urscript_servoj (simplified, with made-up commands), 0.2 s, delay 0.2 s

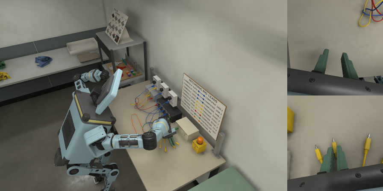R joints 133 36 -115 86 70 -100 135, 597 -369 19, 5 -64 -77, -100 -7 -1, 9. L joints 123 94 -66 136 97 -88 29, 384 380 146, 33 -9 -94, -25 -97 0, 31. Torso joints 303. Base. Camera 17 -1162 1310, 31 71 -63, 90 -43 -4
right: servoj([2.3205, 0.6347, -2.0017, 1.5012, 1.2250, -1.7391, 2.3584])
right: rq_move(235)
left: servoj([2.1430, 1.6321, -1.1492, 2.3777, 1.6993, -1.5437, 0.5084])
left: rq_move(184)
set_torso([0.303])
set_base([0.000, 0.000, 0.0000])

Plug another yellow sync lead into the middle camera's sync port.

right: servoj([2.3758, 0.6918, -2.0251, 1.5303, 1.2323, -1.7362, 2.3151])
right: rq_move(255)
left: servoj([2.1418, 1.6333, -1.1506, 2.3788, 1.6983, -1.5415, 0.5083])
set_base([0.000, 0.000, -0.0003])
